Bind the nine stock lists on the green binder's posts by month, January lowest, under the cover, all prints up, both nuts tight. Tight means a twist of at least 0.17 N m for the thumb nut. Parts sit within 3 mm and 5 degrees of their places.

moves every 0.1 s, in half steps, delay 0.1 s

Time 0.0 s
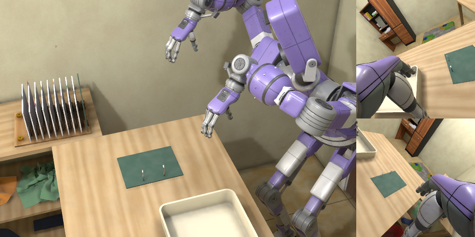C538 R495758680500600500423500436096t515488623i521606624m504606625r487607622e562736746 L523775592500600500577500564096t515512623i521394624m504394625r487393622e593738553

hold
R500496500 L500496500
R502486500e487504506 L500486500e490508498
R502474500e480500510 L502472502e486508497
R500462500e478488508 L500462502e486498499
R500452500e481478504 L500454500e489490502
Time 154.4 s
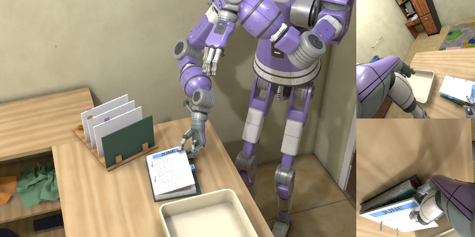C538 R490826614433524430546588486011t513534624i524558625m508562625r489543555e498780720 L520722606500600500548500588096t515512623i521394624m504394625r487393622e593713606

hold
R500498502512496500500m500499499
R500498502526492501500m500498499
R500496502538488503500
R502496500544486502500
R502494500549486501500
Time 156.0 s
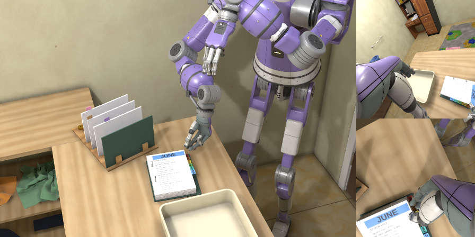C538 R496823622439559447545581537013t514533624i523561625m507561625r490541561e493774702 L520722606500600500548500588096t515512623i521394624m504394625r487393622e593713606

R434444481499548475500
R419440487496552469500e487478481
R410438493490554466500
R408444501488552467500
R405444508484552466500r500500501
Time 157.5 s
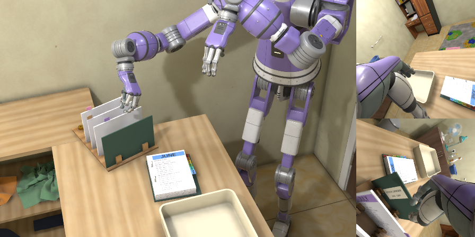C538 R437789640459588475562507422014t515533624i523561625m506561625r490540566e484766723 L520722606499600500548500588096t515512623i521394624m504394625r487393622e593713606

R492504521490508498500
hold
R500500500500500500500
hold
R500502500t500497500i500503500m500503500
R502516500
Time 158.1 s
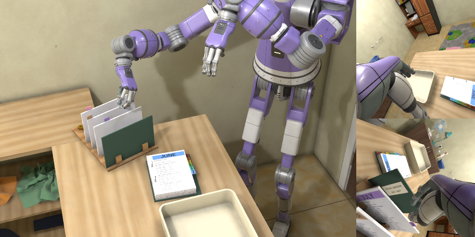C538 R435789644459587471558500418014t515533624i523561625m506561625r490540566e485767726 L520722606500600500548500588096t515512623i521394624m504394625r487393622e593713606

R502530500
R500540500
R500542500
R500542500
R500540500
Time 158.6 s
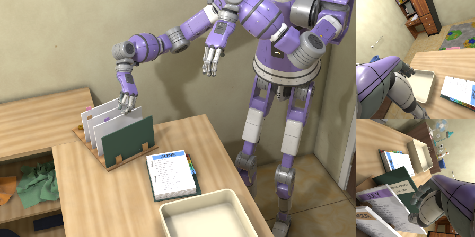C538 R435797644459587471558500419019t515530624i523564625m506564625r490540566e488770727 L520722606500600500548500588096t515512623i521394624m504394625r487393622e593713606

R500538500
R500532498
R500520500
R500508500
hold
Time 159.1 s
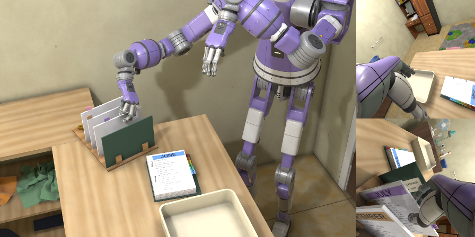C538 R435805644459587471558500419020t515530624i523564625m506564625r490540566e489772726 L520722606500600500548500588096t515512623i521394624m504394625r487393622e593713606

Rt500502500i500498500m500497500
Rt500505500i500496500m500495500
Ri500496500m500495500
Ri500495500m500495500
Rt500503500i500495500m500495500
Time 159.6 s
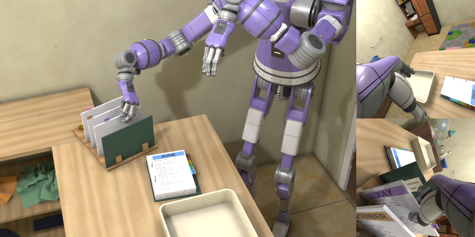C538 R435805644459587471558500419011t515534624i523561625m506559625r490540566e489772726 L520722606500600500548500588096t515512623i521394624m504394625r487393622e593713606

Rt500503500i500495500m500495500
Rt500503500i500495500m500495500
Rt500503500i500495500m500495500
Rt500499500i500495500m500499499
Rt501508498i499497499m500496498r500500499
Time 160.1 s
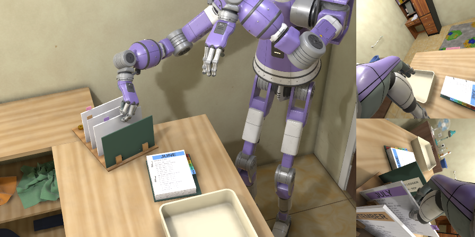C538 R435805644459587471558500419002t515536625i524554626m506553626r490540566e489772726 L520722606500600500548500588096t515512623i521394624m504394625r487393622e593713606

R500500500t502517494i498495497m499493496r500500497
Rt503523491i498492496m499491495
Ri498491496r500500497
Ri498490496m500489495r500500497
hold
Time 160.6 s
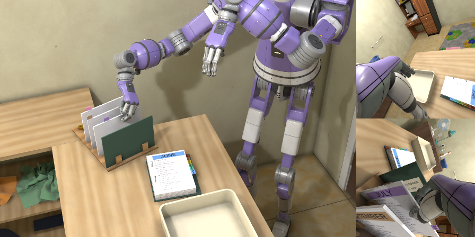C538 R435805644459587471558500419000t515539624i523553625m506553625r490541562e489772726 L520722606500600500548500588096t515512623i521394624m504394625r487393622e593713606

Rr500500497
Rr500500497
R500496500
R500476500m497489494r500501497
R500450500
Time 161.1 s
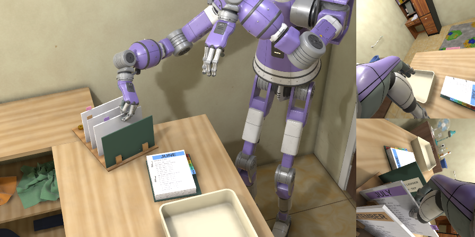C538 R435804644459587471558500419000t516538624i523553625m508552626r490541558e489772726 L520722606500600500548500588096t515512623i521394624m504394625r487393622e593713606

R500424500502498502500
R503412496506496503500r499501499
R502406490510492510500
R505414483519488518500
R511418474526482525500
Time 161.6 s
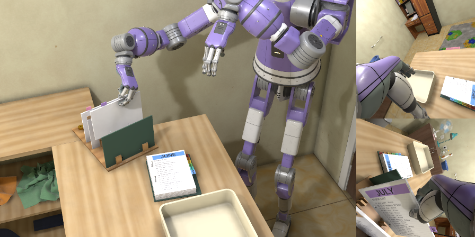C538 R436782642454585475562511422000t515538624i523553625m506552625r490542556e482762724 L520722606500600500548500588096t515512623i521394624m504394625r487393622e593713606

R514424470529478528500
R517438467529476532500
R523452466528476534500
R527468464528478536500
R529474465525478537500t501521492r500501499
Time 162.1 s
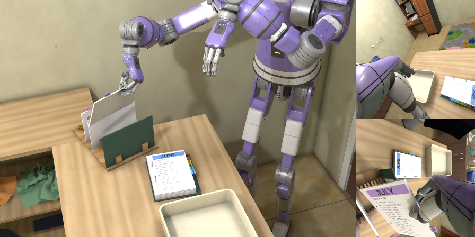C538 R440767634434574485567548444000t515538624i523553625m506552625r489542556e476752712 L520722606500600500548500588096t515512623i521394624m504394625r487393622e593713606

R531482465523476539500
R533488464521474539500
R535496466519476538500
R537498466517476538500
R541504467517474540500
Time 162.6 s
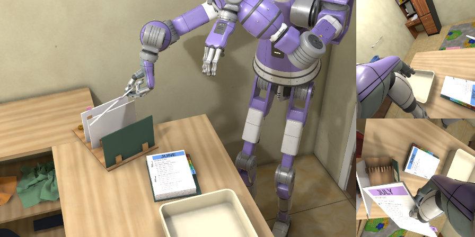C538 R448763625416550480554579470000t515538624i523553625m506552625r489543555e477750703 L520722606500600500548500588096t515512623i521394624m504394625r487393622e593713606

R543508467515474541500
R547516468513474541500
R549520467511472541500
R553526467507470540500
R557532466505470538500
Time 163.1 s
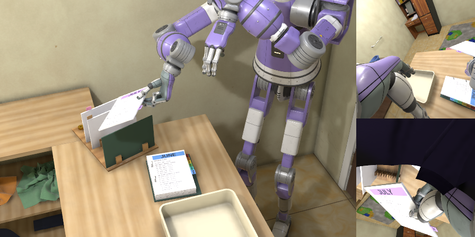C538 R460766615410519462525596489000t515538624i523553625m506552625r489543555e479753699 L520722606500600500548500588096t515512623i521394624m504394625r487393622e593713606

R566544466502466533500
R572554465501464525500
R573566469501468515500
R570576475499472506500t500522491i499491496m499491495
R565586482500478502500
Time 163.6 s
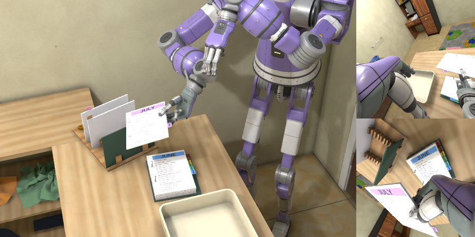C538 R479781606422503437509599494000t515538624i523553625m506552625r489543555e484761699 L520722606500600500548500588096t515512623i521394624m504394625r487393622e593713606

R558592487500484500500
R544592492
R535588498
R522576502
R518572503
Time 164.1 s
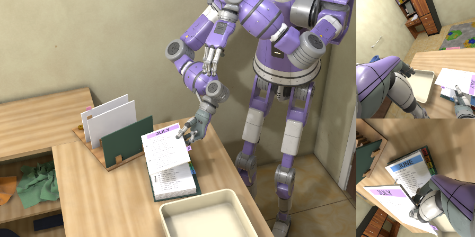C538 R490804604427503432509599495000t515538624i524553625m505552625r489543555e492771699 L520722606500600500548500588096t515512623i521394624m504394625r487393622e593713606

R514560503
R510550502
R506528501500498500500
R502512500
hold
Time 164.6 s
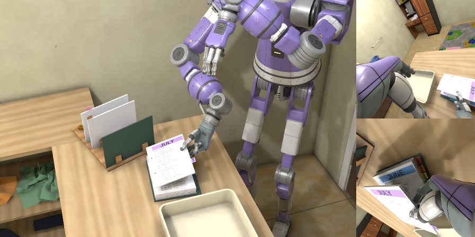C538 R492814604427503432509599495000t515538624i524553625m505552625r489543555e495774699 L520722606500600500548500588096t515512623i521394624m504394625r487393622e593713606

hold
R500510500497502504500
R500524502497504506500
R502528502
R500520500500502502500
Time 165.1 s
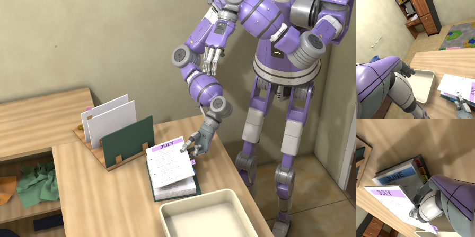C538 R492818604426501433507600493000t515538624i524553625m505552625r489543555e497776699 L520722606500600500548500588096t515512623i521394624m504394625r487393622e593713606

R500520500
R500520500
R500512500
hold
hold
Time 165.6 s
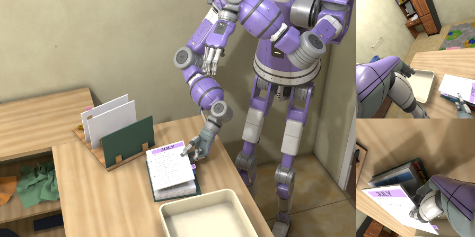C538 R492822604426500433506600494000t514538624i524552625m505552625r489543555e499777699 L520722606499600500548500588096t515512623i521394624m504394625r487393622e593713606

R498500500501500492500
R498500500503500484500
R498500500502500480500
R500500500502500478500
R500500500504500476500
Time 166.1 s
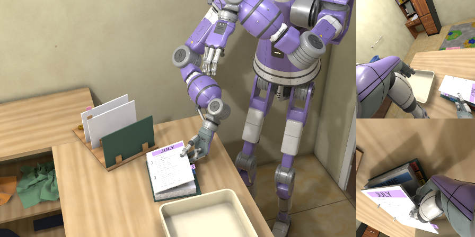C538 R492823604426511433519598495000t514538624i524552625m505553625r489543555e497776700 L520722606500600500548500588096t515512623i521394624m504394625r487393622e593713606

R500500500504498476500
R500502500504500478500
R500504500504500478500
R500508500504500478500t503522491i497492497m500489495
R498508500503500482500
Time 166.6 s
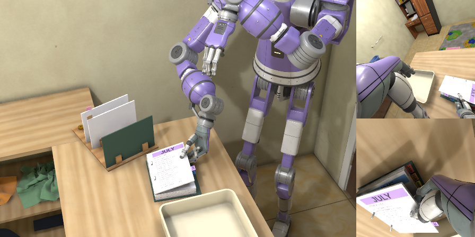C538 R492824604431529434539592500000t513539624i524552625m505554626r489543555e493773701 L520722606500600500548500588096t515512623i521394624m504394625r487393622e593713606

R498506500502500488500m500487494
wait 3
Rt502511496i499496498m500493496
Rt501500500i500499500m500499500
Rt500499500i500501500m500501500
Rt500498500i500502500m500502500
Rt500498500i500502500m500502500
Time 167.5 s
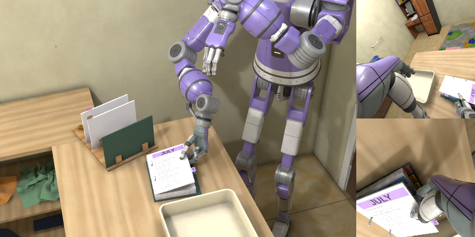C538 R492825604432533434543590501003t512537624i523553625m505556627r489543555e493773701 L520722606500600500548500588096t515512623i521394624m504394625r487393622e593713606

Rt500498500i500503500m500502500
Rt501497500i500505500m500505499r500498504
Rt502498500m501504498r501497506
Rt502498500m501503498r500498508
Rt502499500m501500498r500499506
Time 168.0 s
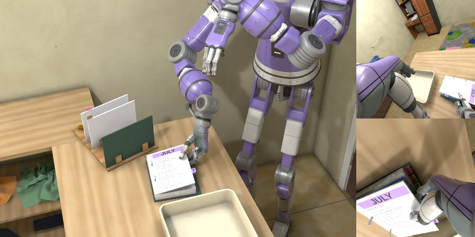C538 R492825604432533434543590501012t513534624i523559625m505562626r490541560e493773701 L520722606500600500548500588096t515512623i521394624m504394625r487393622e593713606

R502500500508498500500i501501500m501499499r500500504
R502498502520492500500m502499499r500500503
R502496502533488500500
R500496502541486498500m501499500
R504496503543486498500
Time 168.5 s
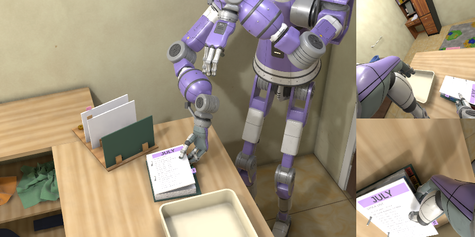C538 R493825605436544437543589518013t515534624i524560625m507562624r490540566e492769695 L520722606500600500548500588096t515512623i521394624m504394625r487393622e593713606

R507496505535488498500m500498500
R517498516523492498500i499499500m499499500
R531498530m499499501
R534494535502502498500t500499500i499500500m499501501
R525488529500508500500
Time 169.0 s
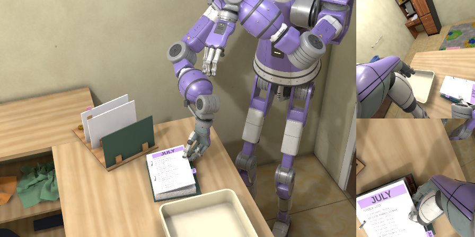C538 R498825610442558443542582540012t515534624i523561626m507560625r490540566e492767692 L520722606500600500548500588096t515512623i521394624m504394625r487393622e593713606

R514474521500516500500
R503458519500528500500
R483442517500540500500
R462436517500552500500i501500500
R442436517500562498500
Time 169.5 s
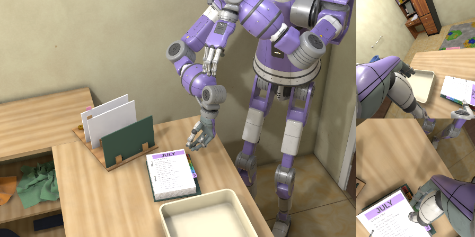C538 R497814616430558458550582529014t515533624i523561625m506561625r490540566e491766691 L520722606500600500548500588096t515512623i521394624m504394625r487393622e593713606

R427440519499566494500
R415442520496566487500
R410450526491562482500
R405450529486560477500
R404456533481556474500
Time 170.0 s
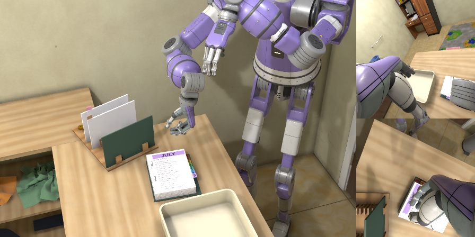C538 R476800623425566500566575491013t515533624i524561625m506561625r490540566e485759693 L520722606499600500548500588096t515512623i521394624m504394625r487393622e593713606

R401456538475554473500
R402460542470552474500
R399462548466548475500
R402468553464542477500
R403470559461536480500
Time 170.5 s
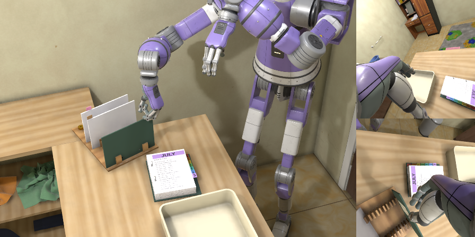C538 R451790634447584511566549443013t515533624i524561625m506561625r490540566e478755709 L520722606499600500548500588096t515512623i521394624m504394625r487393622e593713606

R404474565457530482500e491496582
R409480572457520482500
R412484579458510484500
R424492577463504489500
R441506574473502493500
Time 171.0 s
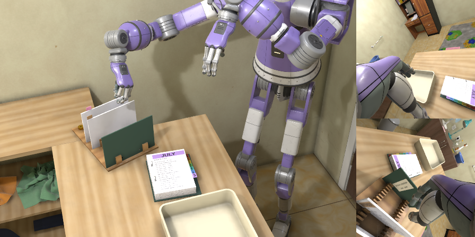C538 R428784652464592486558511419013t515533624i524561625m506561625r490540566e477753729 L520722606499600500548500588096t515512623i521394624m504394625r487393622e593713606

R461518564485500495500
R476526550492500499500
R487524534
R495514515
hold
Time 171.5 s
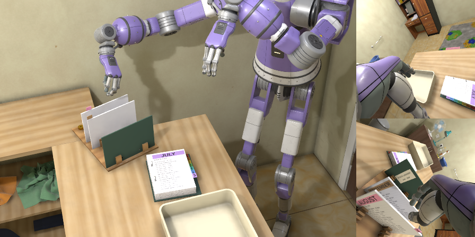C538 R420789665466591476558500418013t515533624i524561625m506561625r490540566e478754735 L520722606499600500548500588096t515512623i521394624m504394625r487393622e593713606

hold
hold
hold
R502516500
R502532500
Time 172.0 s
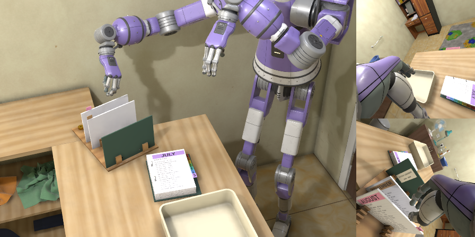C538 R420789665466591476558500418013t515533624i524561625m506561625r490540566e478754735 L520722606500600500548500588096t515512623i521394624m504394625r487393622e593713606

R500540500
R498538500
R500542500
R500542500
R500538500
